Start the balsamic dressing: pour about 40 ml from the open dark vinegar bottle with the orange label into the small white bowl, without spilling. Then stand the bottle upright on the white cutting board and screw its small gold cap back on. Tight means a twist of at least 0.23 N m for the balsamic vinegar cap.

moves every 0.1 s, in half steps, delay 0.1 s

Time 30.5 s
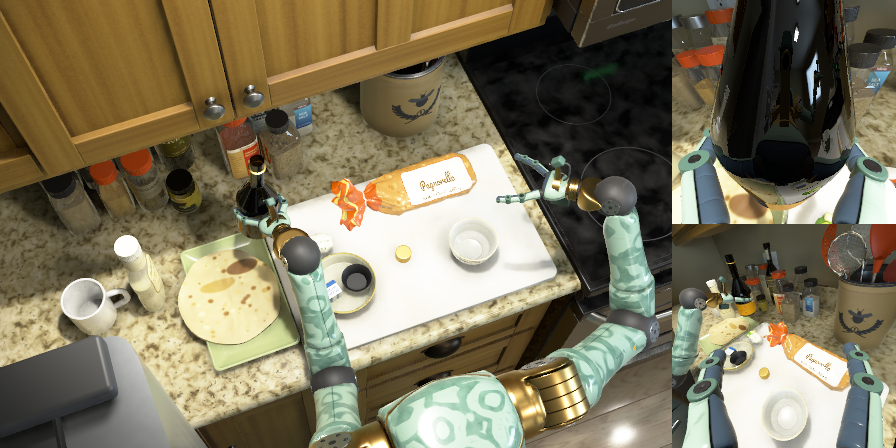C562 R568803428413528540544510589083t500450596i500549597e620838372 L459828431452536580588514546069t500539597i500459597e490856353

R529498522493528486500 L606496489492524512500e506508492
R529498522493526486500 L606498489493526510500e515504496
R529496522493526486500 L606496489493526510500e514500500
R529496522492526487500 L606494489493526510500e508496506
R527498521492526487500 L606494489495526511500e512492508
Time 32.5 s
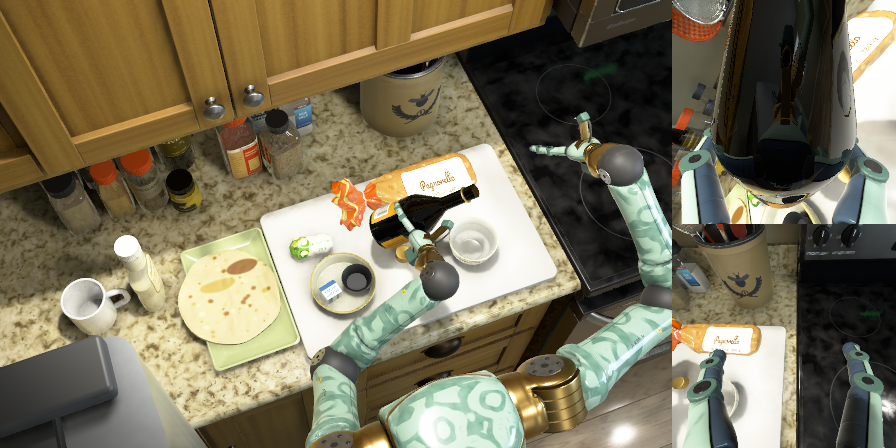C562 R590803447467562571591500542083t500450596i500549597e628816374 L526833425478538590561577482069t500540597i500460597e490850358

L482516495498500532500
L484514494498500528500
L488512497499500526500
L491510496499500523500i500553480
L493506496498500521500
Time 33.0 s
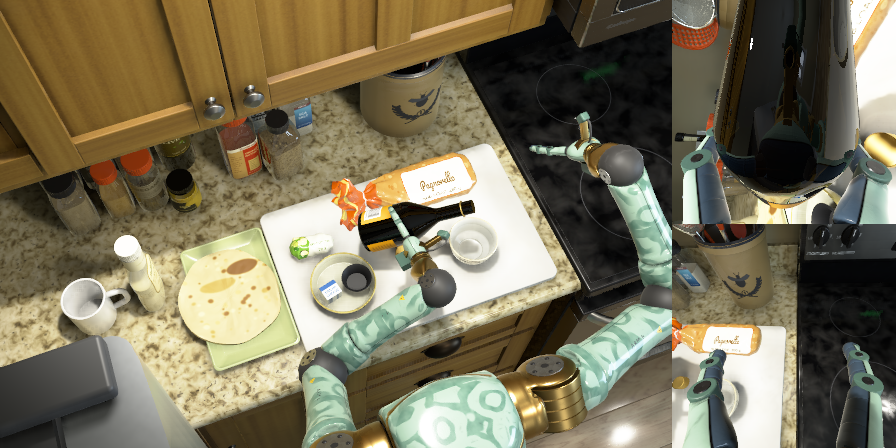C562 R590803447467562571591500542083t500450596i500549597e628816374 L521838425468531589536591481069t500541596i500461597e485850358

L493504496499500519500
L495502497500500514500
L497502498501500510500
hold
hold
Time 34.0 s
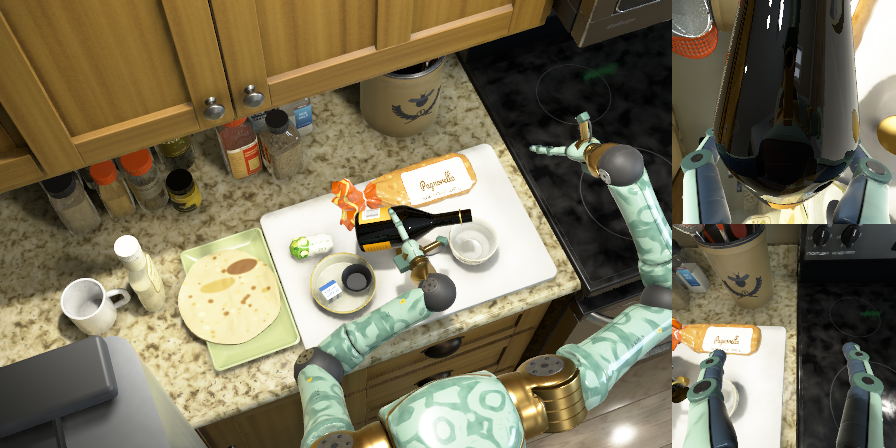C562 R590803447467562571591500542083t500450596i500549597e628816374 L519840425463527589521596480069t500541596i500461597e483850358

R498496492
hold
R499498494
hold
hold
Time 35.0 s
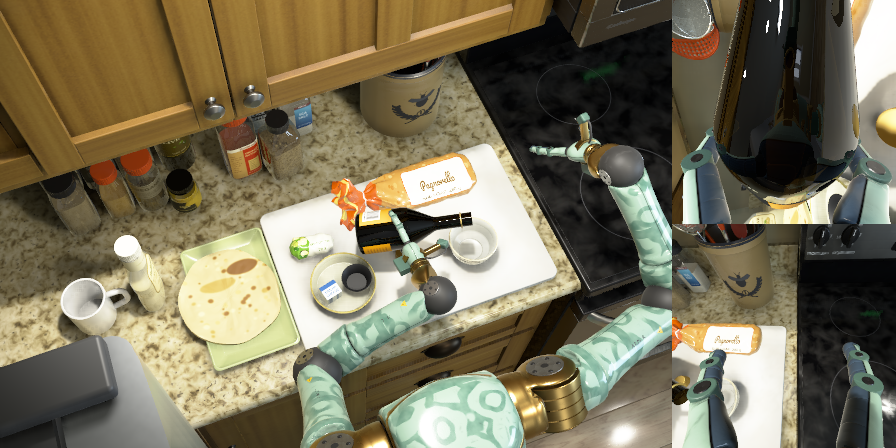C562 R590803447467562571591500542083t500450596i500549597e628816373 L519840424462525589517596480069t500541596i500461597e483850358

Lt500461493i500553479
L499496497
hold
hold
hold
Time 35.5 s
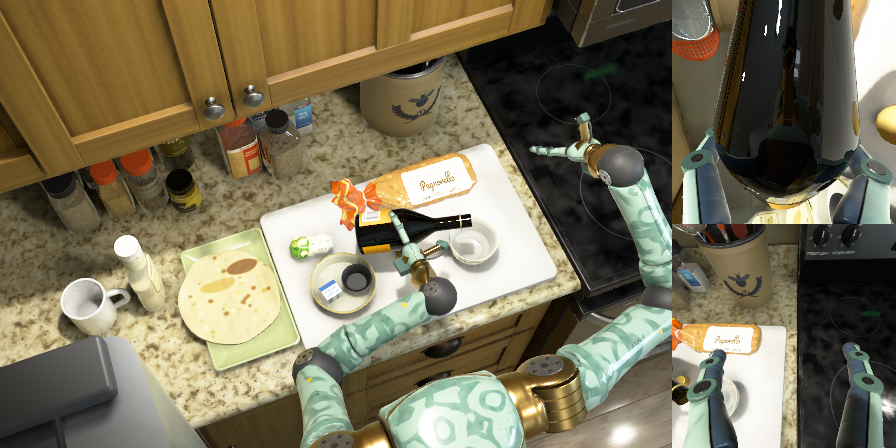C562 R590803447467562571591500542083t500450596i500549597e628816373 L519841424461525589516597480069t500541596i500461597e482850358

hold
L499498497501500503500
L499500497500500507500
hold
L498496496
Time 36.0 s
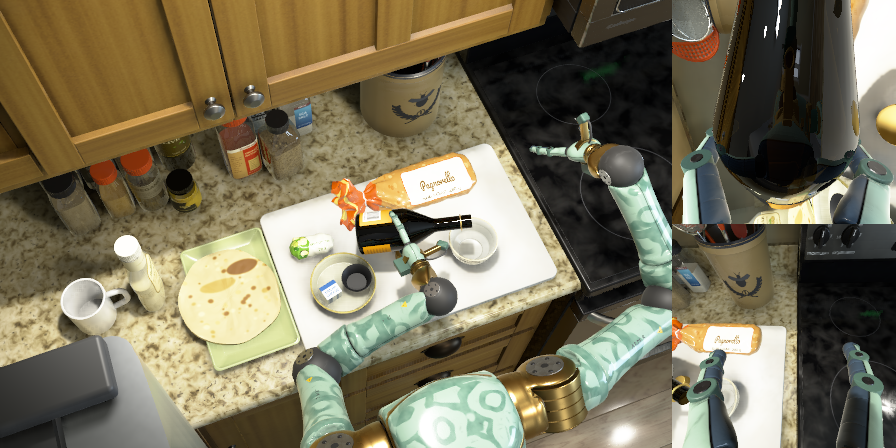C562 R590803447467562571591500542083t500450596i500549597e628816373 L519841424461524589513597480069t500541596i500461597e482850358

hold
hold
hold
hold
hold
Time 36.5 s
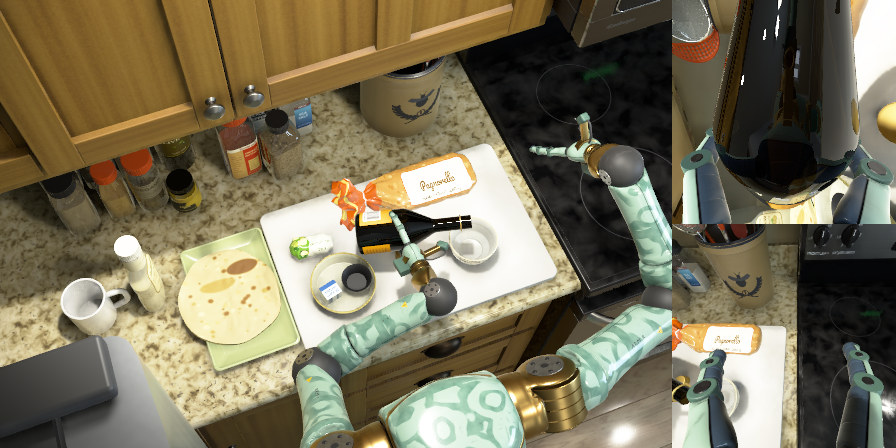C562 R590803447467562571591500542083t500450596i500549597e628816373 L519841424461524589513597480069t500541596i500461597e482850358

L499498497501500503500e499492504
L499500497499500504500e497492505
L498498496
hold
hold
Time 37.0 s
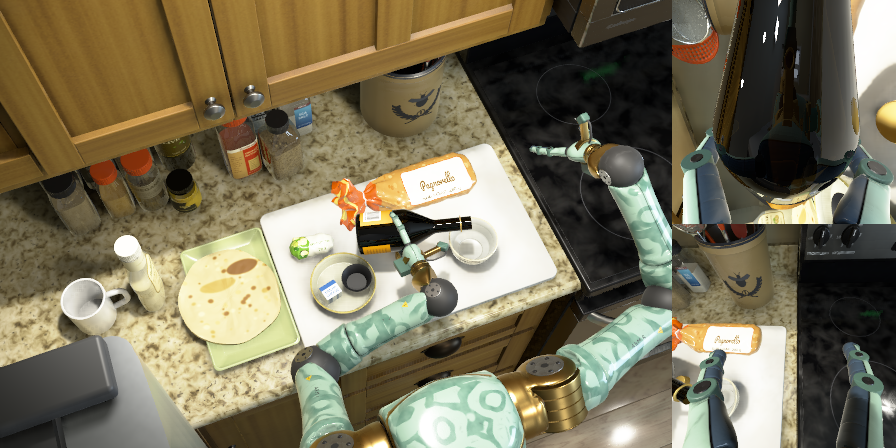C562 R590803447467562571591500542083t500450596i500549597e628816373 L519842424460523589511597480069t500541596i500461597e482849358

hold
hold
hold
L499498497499500504500
L499500497501500506500
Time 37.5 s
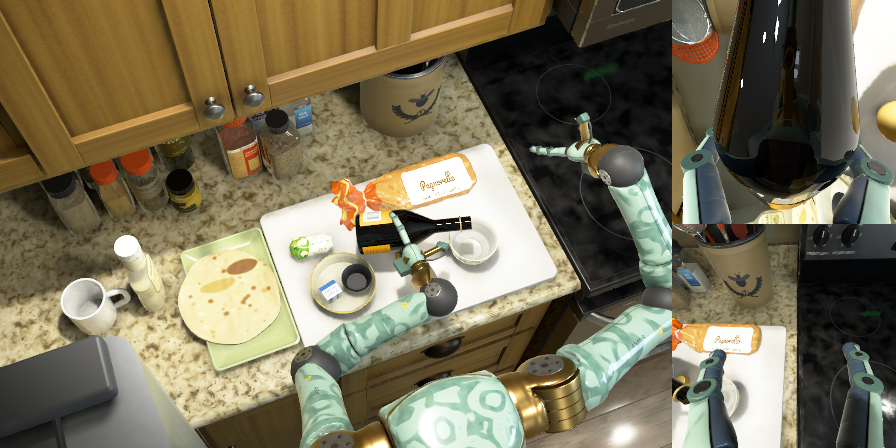C562 R590803447467562571591500542083t500450596i500549597e628816373 L519842424460523589511597480069t500541596i500461597e482849358

hold
L498496496499500502500
hold
hold
hold
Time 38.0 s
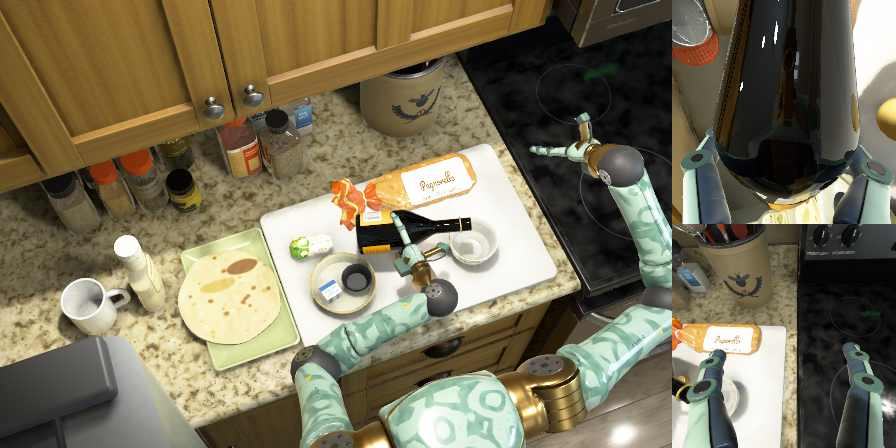C562 R590803447467562571591500542083t500450596i500549597e628816373 L519842424460522589508597479069t500541596i500461597e482849358

hold
L501498496501500503500
L501500496501500506500
hold
hold
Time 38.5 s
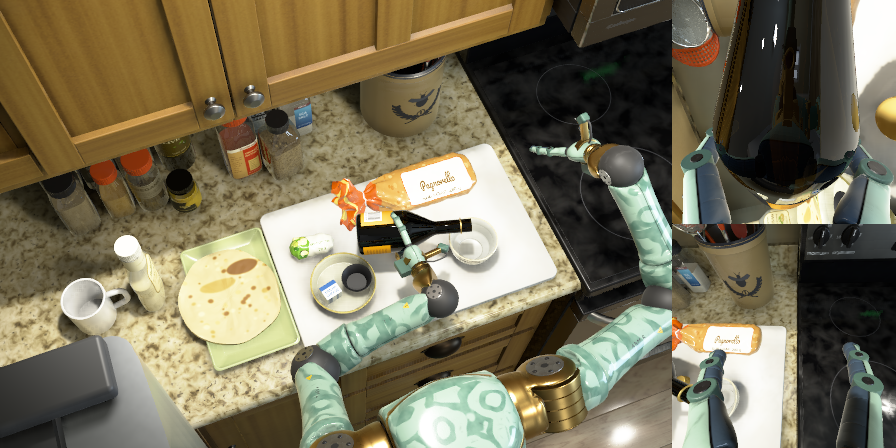C562 R590803447467562571591500542083t500450596i500549597e628816373 L519842424459521589506598479069t500541596i500461597e482849358

hold
hold
hold
L499498497501500503500
L499500497499500504500
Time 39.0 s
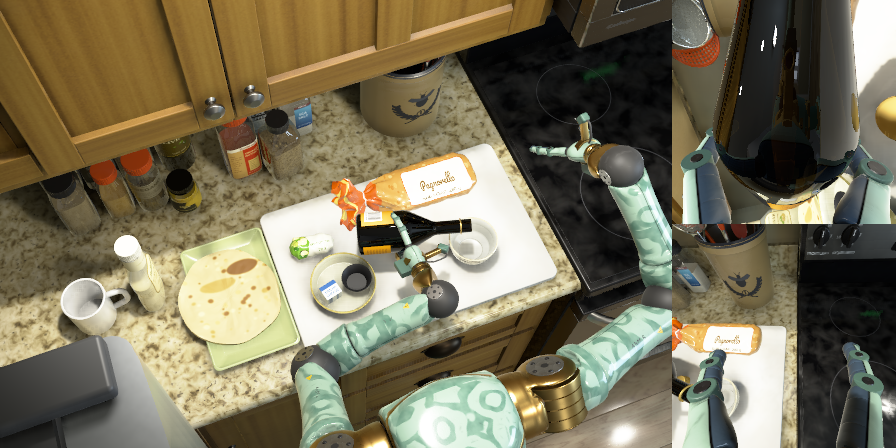C562 R590803447467562571591500542083t500450596i500549597e628816373 L519842424459521589505598479069t500541596i500461597e482849358

hold
hold
hold
hold
hold
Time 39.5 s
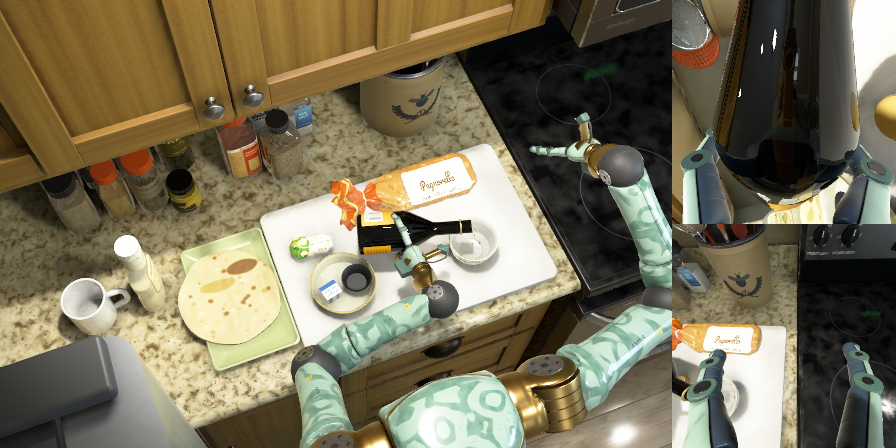C562 R590803447467562571591500542083t500450596i500549597e628816373 L519843424459520589504598479069t500541596i500461597e482849358

L498496496501500503500
L498498496
hold
hold
hold
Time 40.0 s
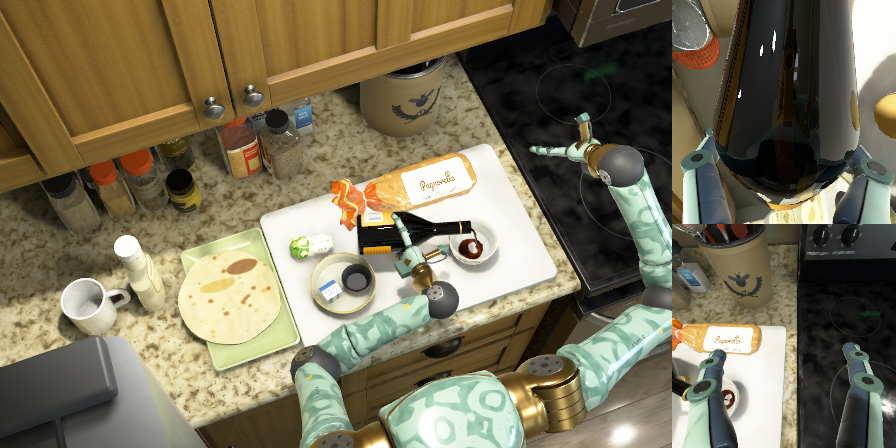C562 R590803447467562571591500542083t500450596i500549597e628816373 L519843424458520589502598479069t500541596i500461597e482849358

hold
hold
hold
hold
hold
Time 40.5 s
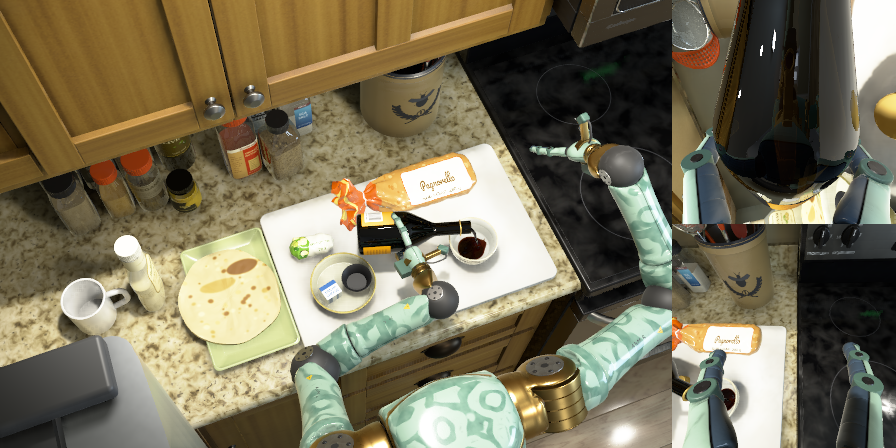C562 R590803447467562571591500542083t500450596i500549597e628816373 L519843424458520589502598479069t500541596i500461597e482849358

hold
hold
hold
L499494497
hold
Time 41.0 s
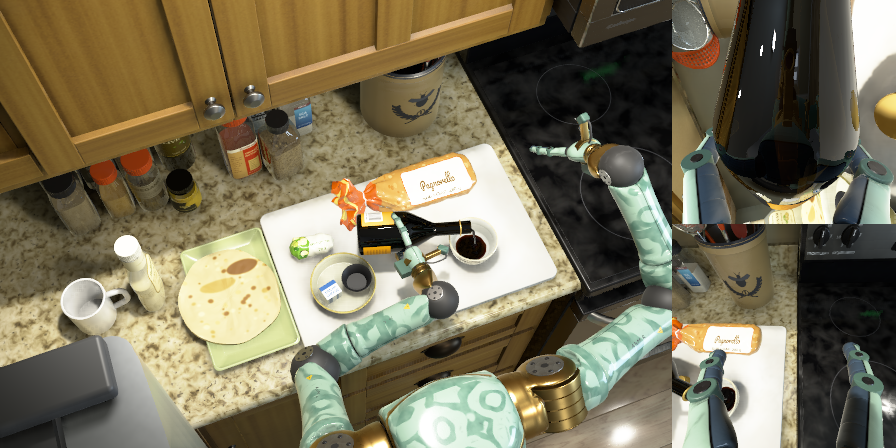C562 R590803447467562571591500542083t500450596i500549597e628816373 L519843424458520589502598479069t500541596i500461597e482849358

hold
hold
hold
hold
hold
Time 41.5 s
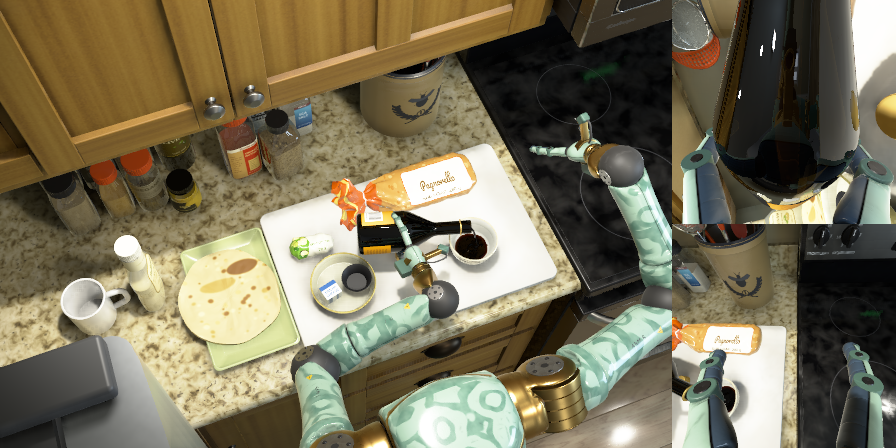C562 R590803447467562571591500542083t500450596i500549597e628816373 L519843424458520589502598479069t500541596i500461597e482849358

hold
hold
hold
hold
hold
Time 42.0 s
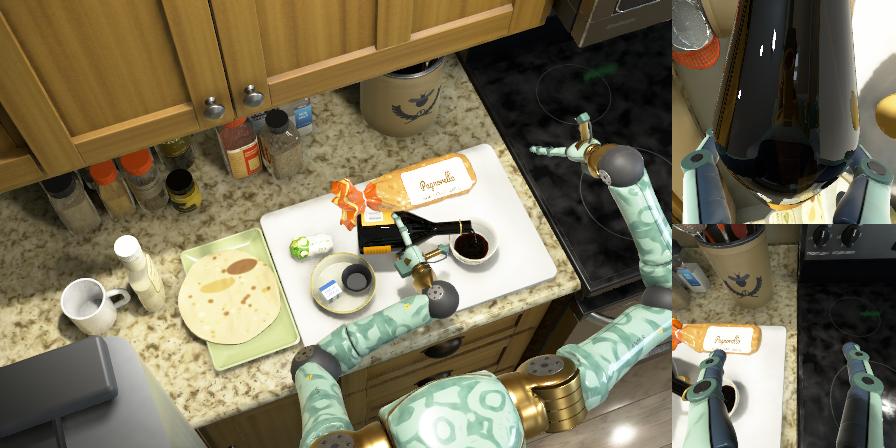C562 R590803447467562571591500542083t500450596i500549597e628816373 L519843424458520589502598479069t500541596i500461597e482849358

hold
L498490496502500487500
L498482496502500475500
L499480497501500474500
L502482497501500477500
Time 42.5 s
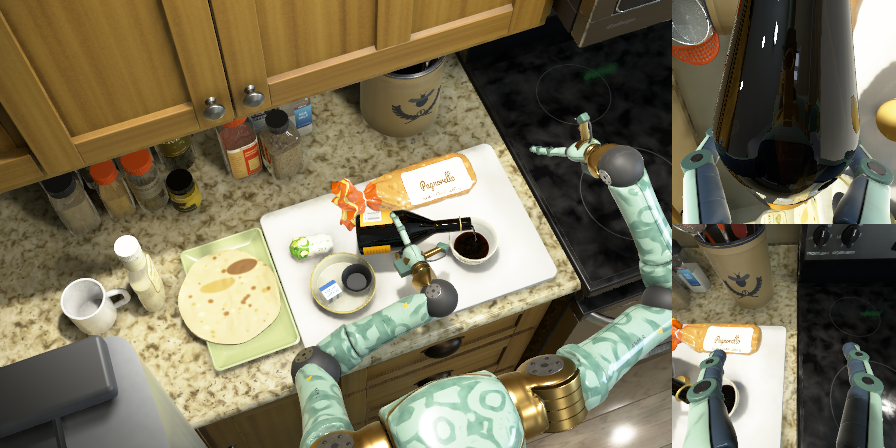C562 R590803447467562571591500542083t500450596i500549597e628816373 L519842424460523589511597480069t500541596i500461597e482849358

L502486497501500481500
L501488496500500486500
L499490497501500491500
L499492497502500494500
hold
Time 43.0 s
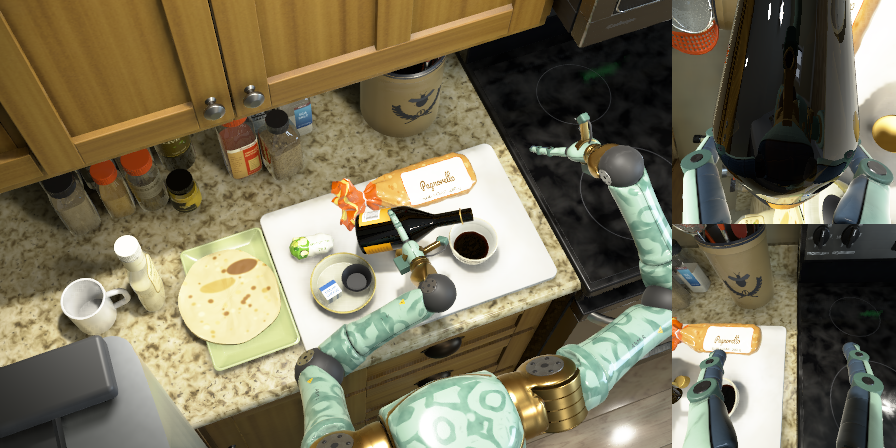C562 R590803447467562571591500542083t500450596i500549597e628816373 L520839424465529589527594480069t500541596i500461597e483850357

hold
hold
hold
hold
hold
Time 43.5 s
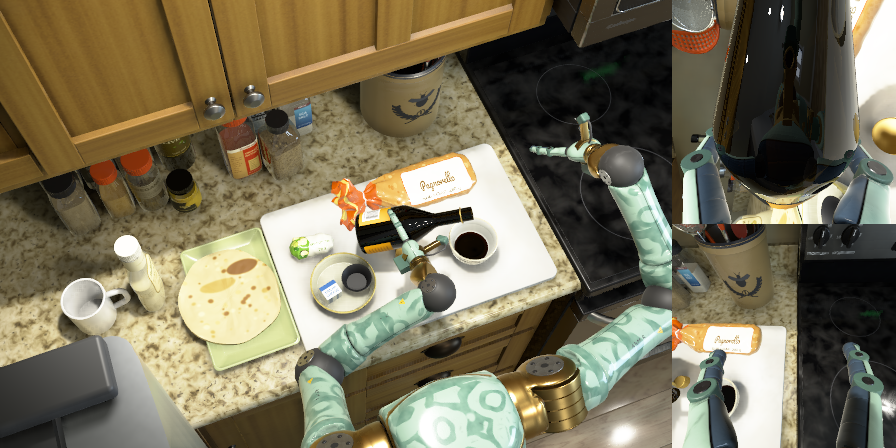C562 R590803447467562571591500542083t500450596i500549597e628816373 L520839424465529589528594481069t500541596i500461597e484850357

hold
hold
Rt500505500i500493500 L502494497501500496500
Rt500512500i500488500 L505492496499500490500
Rt500512500i500489500 L508488496501500481500e508498503
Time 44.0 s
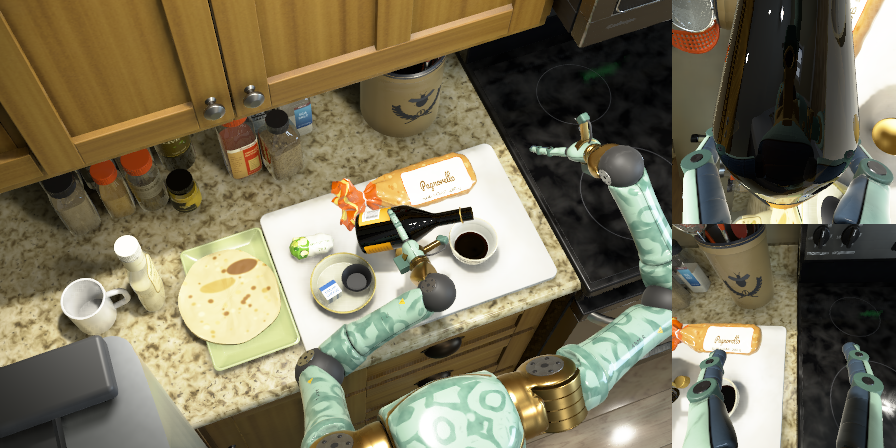C562 R590803447467562571591500542083t500451597i500548597e628816373 L520838424465529589530594481069t500541596i500461597e484850357

Rt500510499i500490499 L512486496502500472500e512500503
Rt500507500i500491500 L517482497502500465500e519502501
Rt500505500i500496500 L518480498502500461500
Rt500505500i500495500 L521476497504500459500
Rt500498501i500492500 L526474498504500459500
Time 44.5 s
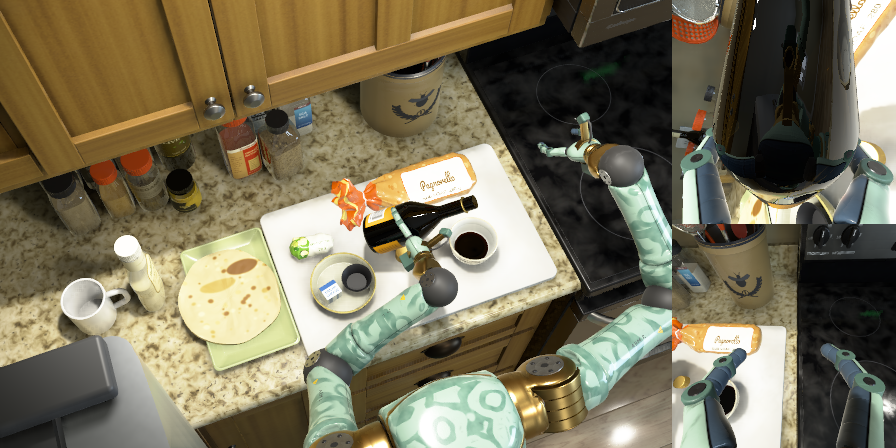C562 R590803447467562571591500542054t500467597i500532597e628816373 L524835424475537589554582482068t500541596i500461597e488851357

Rt500510500i500475495 L530472498502500458500
R498498496501498498500t500501500i500499500 L531470497502500458500
R490496493505490486500t500502499i500506500 L526470493501504462500
R479492488505478472500 L519474489499510466500e514500500
R458486484502462453500 L510482482496516471500
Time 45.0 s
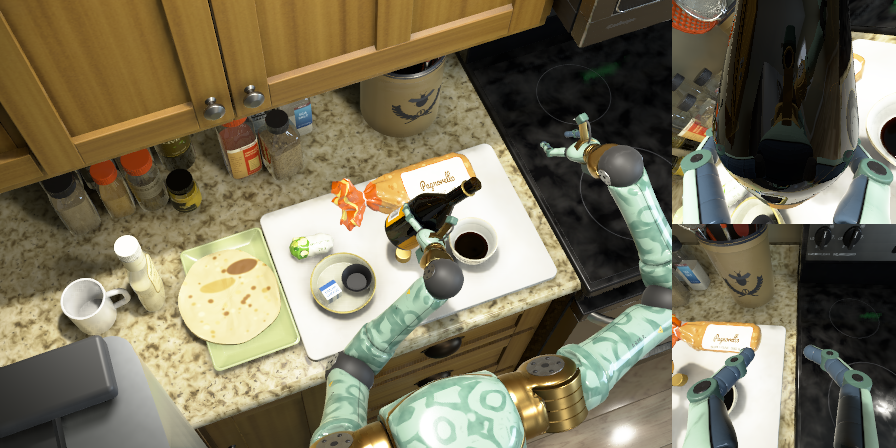C562 R590803447467562571589496545041t500471597i500523597e628816374 L532829424491542590581556482068t500540596i500461597e497852357

R437482479499450441500 L500490476495522475500
R415476472490442436500 L490494469495528479500
R401470467483438436500e425448568 L486496464492532483500
R396468464480434441500e430420554 L483498464492534483500
R398468462476430446500e427410540 L484500463494536484500e485508490
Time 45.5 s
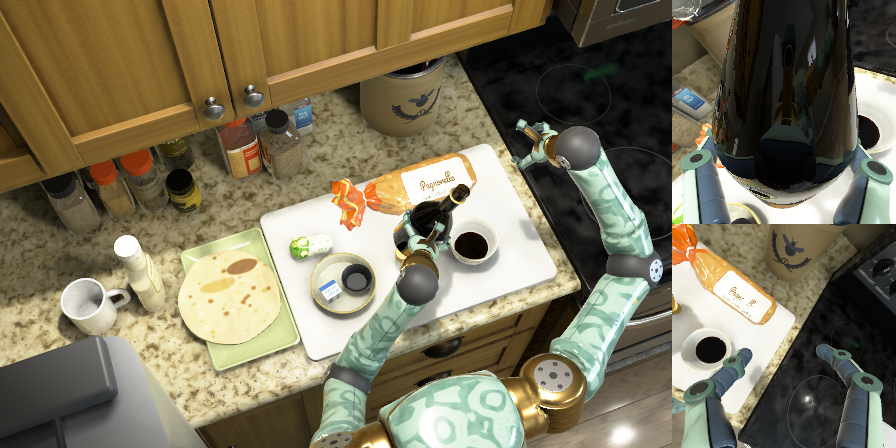C562 R571798441475582552546462580048t500471596i500529597e613809389 L533827418521546586585534460068t500540596i500461597e494856353

R396470464473426451500e418406529 L484500463494536484500e471516483
R398470465472424455500e410408519 L483500464492534483500
R400476466471422464500e408416508 L482500466491534484500
R409490467471420471500e412428498 L483500464491534484500
R424514470477418477500e428450495 L485500466492534483500
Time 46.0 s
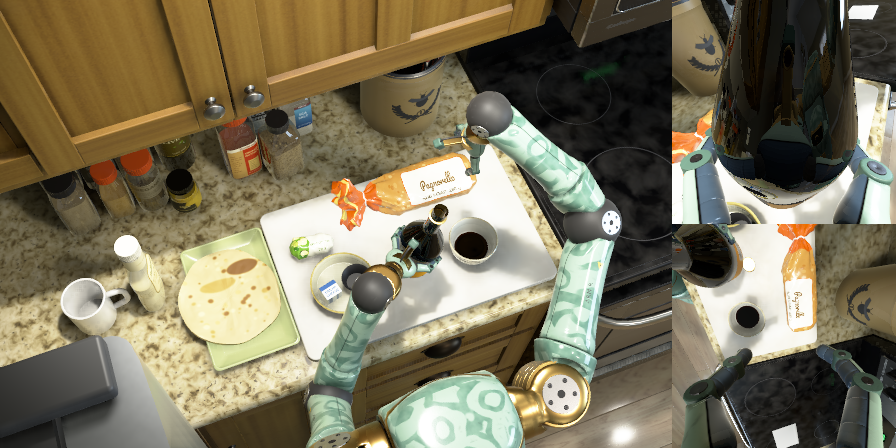C562 R543791432492598517467482592048t500471596i500529597e591784396 L529828409555546570571518432068t500540596i500461597e487860348

R439540473484416484500e455476496 L486500467492534483500
R458570477491414492500e484498502 L487504469493532486500
R471592478495412497500e503522509 L487512472493530486500
R477602480498412499500e508542517 L491524477495524489500
R481604482500412500500e507552519 L492536483497516493500
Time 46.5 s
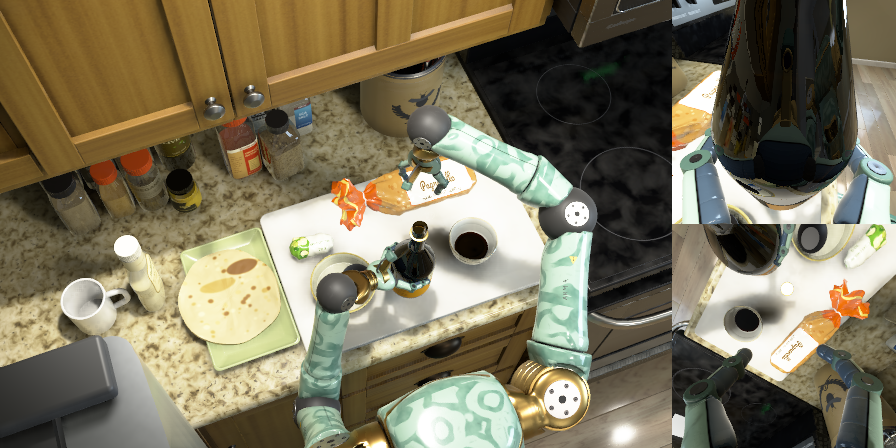C562 R528805425500600501409500540048t500471596i500529597e582779396 L526830400579540546549503413068t500540596i500460597e482863343

R482604483500412500500e502554518 L495546489498508496500
R484600484500414500500e499554516 L499552494
R489586488500416500500e497546512 L499548497
R494568491500416500500e496540509 L499538497
R498546496500416500500e499526504 L499526497
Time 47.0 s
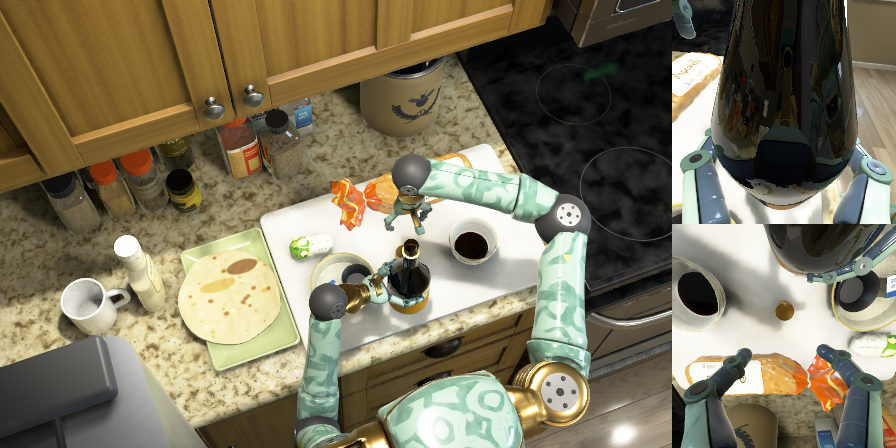C562 R524833422500600500408500460048t500471596i500529597e583793400 L525843398584538539542500409068t500540596i500460597e482868334

R499528497500418500500 L499516497
R499512497501420498500 L499508497
R499502497501420498500 L498504496
R499498497500418500500
R499498497500418500500
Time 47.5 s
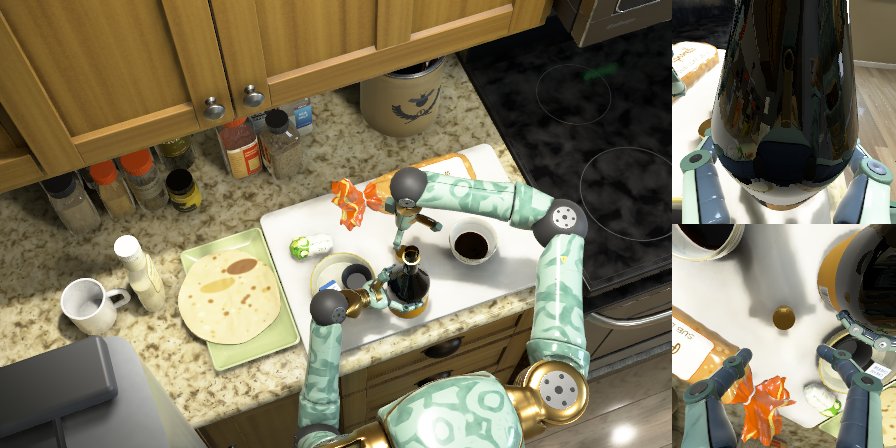C562 R524840421500600501462501407048t500471596i500529597e584798401 L525848398584538539542500409068t500540596i500460597e482869331

R499498497500418500500e497500501
R499498497500422500500
R499498497500436500500
R499500497501454498500
R499498497501474498500
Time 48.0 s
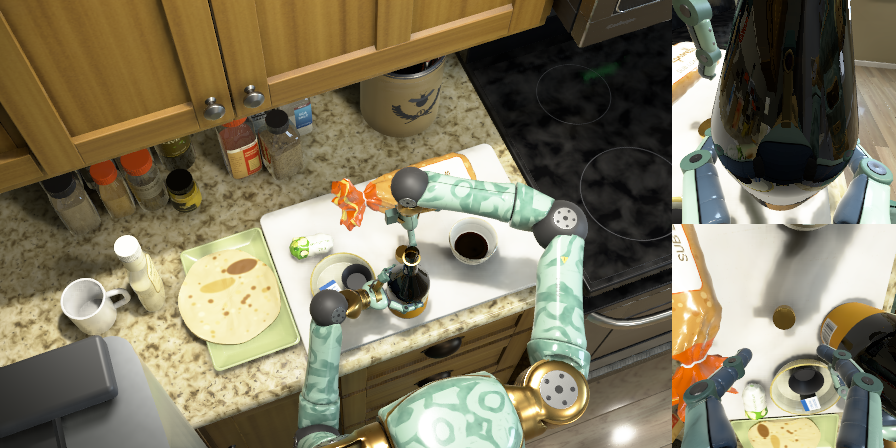C562 R524840421500600500533500405048t500471596i500529597e584799401 L525848398584538539542501409068t500540596i500460597e482869331

hold
hold
R499506497
R498514499
R500526500
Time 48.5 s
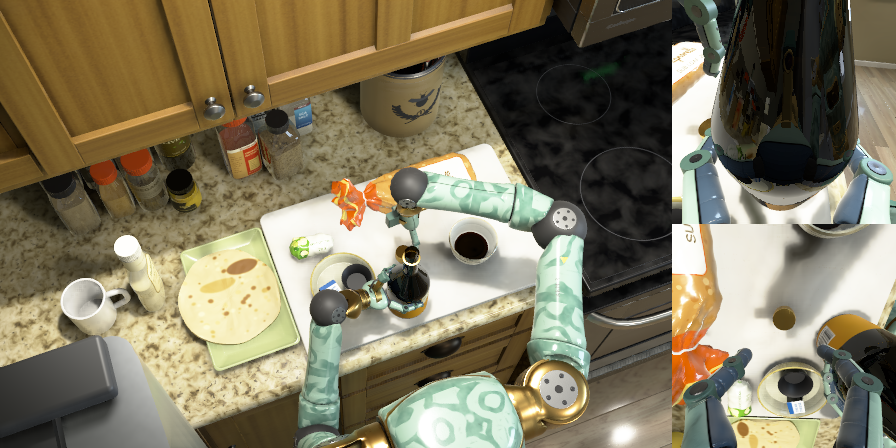C562 R524841421500600501543500410048t500471596i500529597e584799401 L525848398584538539542501409068t500540596i500460597e482869331

R501538498
R501548498499500502500
R499554497e496524502
R499550497e497518501
R499544497
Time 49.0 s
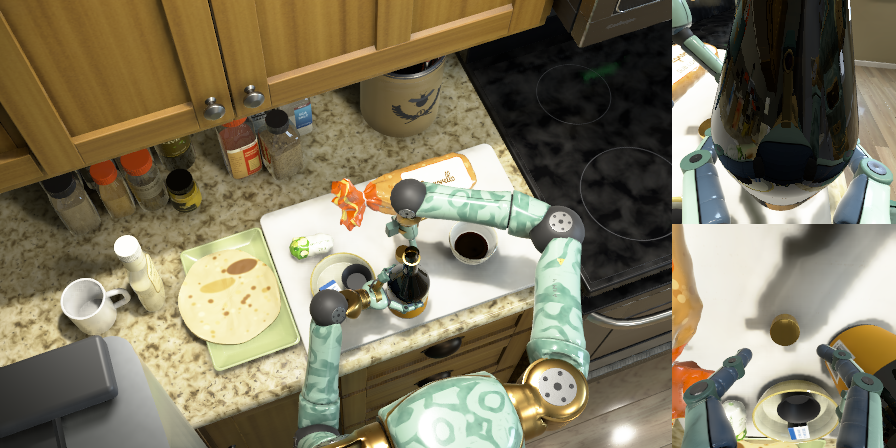C562 R524852422500600500543500410048t500471596i500529597e584804402 L525848398584538539542501409068t500540596i500460597e482869331

R499534497
R499524497
R501514498
R498508499
R498504499
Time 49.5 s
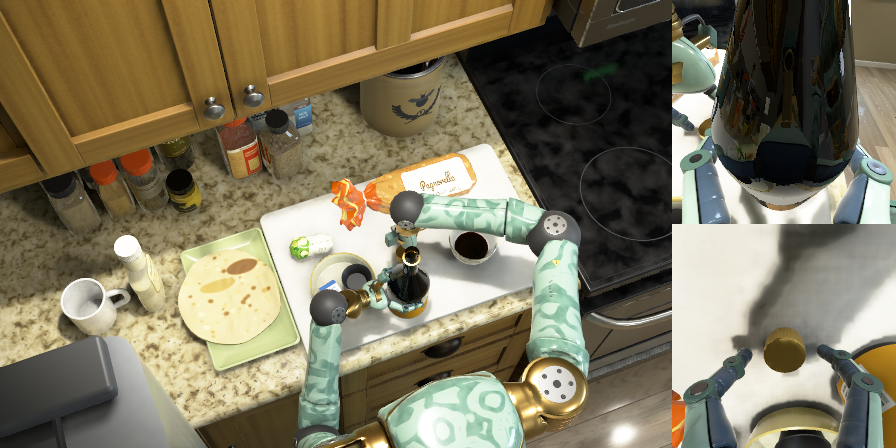C562 R524861422500600500543500410048t500471596i500529597e583808402 L525848398584538539542501409068t500540596i500460597e482869330

R499500497
hold
hold
Rt500505500i500495500
hold
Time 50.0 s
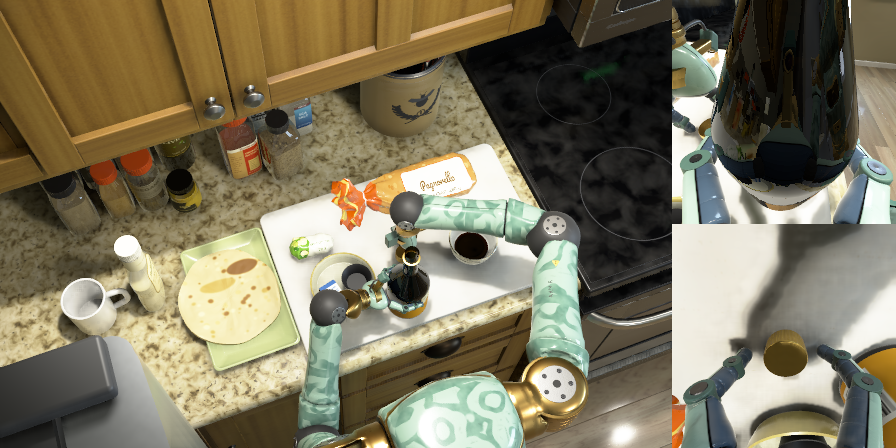C562 R524862422500600500543500410048t500471596i500529597e583809402 L525848398584538539542501409068t500540596i500460597e482869330

Rt500505500i500495500
Rt500505500i500495500
Rt500505500i500495500
Rt500505500i500495500
Rt500505500i500495500
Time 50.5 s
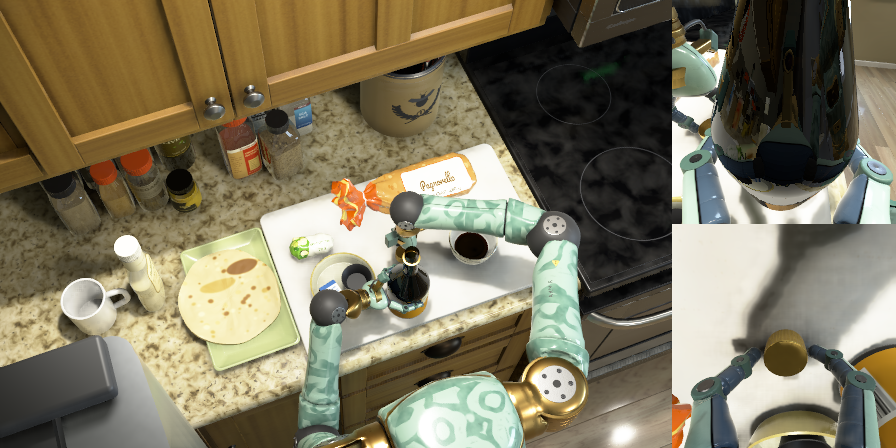C562 R524862422500600500543500410034t500478596i500523597e583809402 L525848398584538539542501409068t500540596i500460597e482869330

Rt500505500i500495500
Rt500501500i500499500
Rt500512496i500481494
Rt500524488i500466481
Rt500530481i500460469
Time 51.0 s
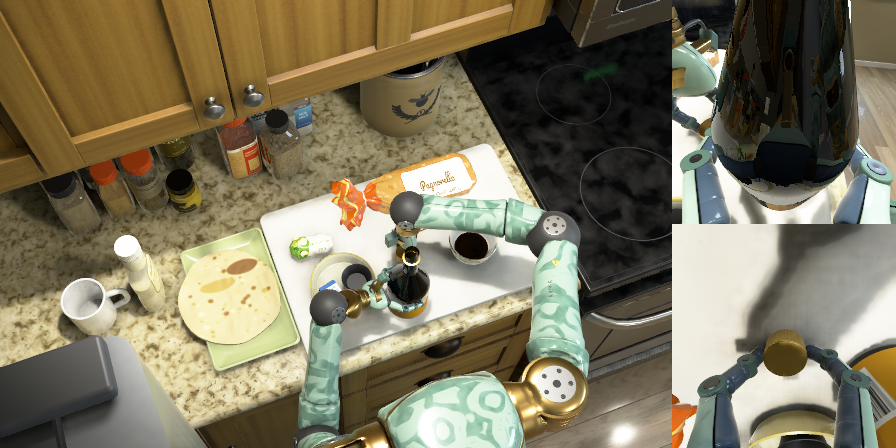C562 R524862422500600500543500410027t500482597i500519597e583809402 L525848398584538539542501409068t500540596i500460597e482869330

Ri500461470
Rt500530481i500460469
Rt500529482
hold
hold
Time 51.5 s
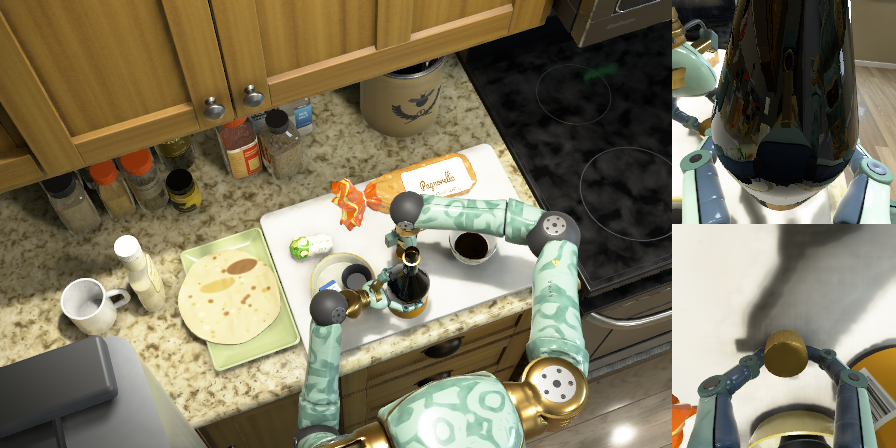C562 R524862422500600500543500410023t500484595i500518596e583809402 L525848398584538539542501409068t500540596i500460597e482869330

hold
hold
hold
R499492497500498500500 L498504499
R499482497500494500500 L498506499
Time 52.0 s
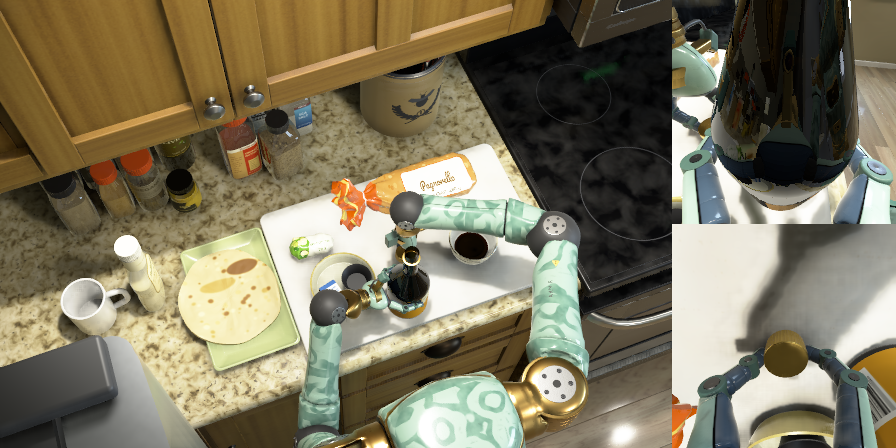C562 R524862422500600500543500410023t500484595i500518596e583809402 L525848398584538539542501409068t500540596i500460597e482869330

R499464497500492500500
R499448497500490500500
R499426497500488500500
R499406497501486498500
R499394497501486498500e496446495
